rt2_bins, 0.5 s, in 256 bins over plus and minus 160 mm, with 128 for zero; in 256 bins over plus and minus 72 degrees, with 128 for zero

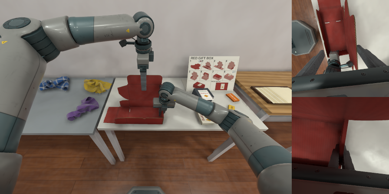R 611 -107 819, 16 0 -99, -1 -100 0, 9. L 621 12 1100, 11 -1 -99, 99 -1 11, 110. Base. Head 0 43. Camera 137 0 1435, 72 0 -69, 1 -100 0

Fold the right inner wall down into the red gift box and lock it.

0 145 128 126 128 128 128 254 169 239 128 100 131 126 37 128 128 128 128 128
